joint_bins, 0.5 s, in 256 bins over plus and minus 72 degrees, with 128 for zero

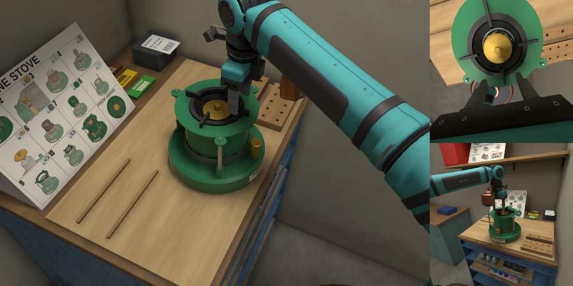R joints 45 -5 90 0 95 149, 436 -380 254, 0 0 -100, -25 -97 -1, 60. Camera 366 248 827, 13 -64 -75, -98 -20 0

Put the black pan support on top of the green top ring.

128 122 122 128 140 128 139
